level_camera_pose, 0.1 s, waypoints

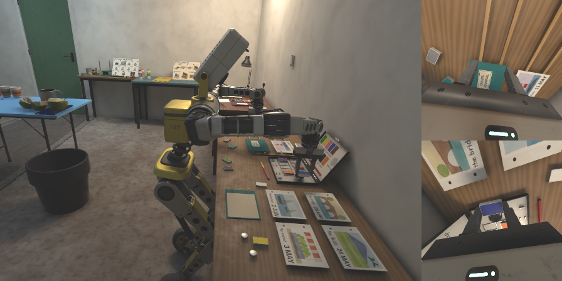R 425 515 941, 0 100 -1, -99 0 11, 46. L 305 499 1483, 1 100 0, 100 -1 -5, 60. Base. Camera 596, 2 38 93, 100 -4 0
R606629485500600499401500511046 L576625621501600500600499495060 B500500500

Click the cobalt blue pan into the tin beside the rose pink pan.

R614629508501600500400501509036 L576625621501600500600499496060
